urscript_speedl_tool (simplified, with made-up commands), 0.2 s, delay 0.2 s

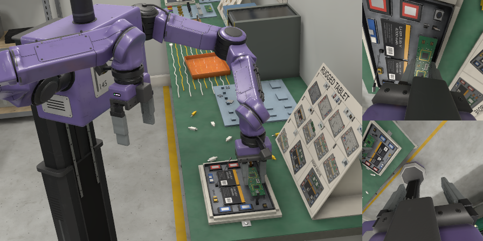R -148 549 1023, 0 100 0, -49 0 -87, 94. L 139 845 1223, 0 100 0, 100 0 7, 37. Base. Camera 882, -4 46 88, 100 8 0

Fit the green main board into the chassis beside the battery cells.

right: speedl(in_tool([0.000, 0.000, 0.000, 0.00, 0.00, 0.00]), a=5)
right: rq_move(0)
left: speedl(in_tool([-0.003, 0.001, 0.021, 0.00, 0.00, 0.00]), a=5)
left: rq_move(165)
set_base([0.000, 0.000, 0.00])
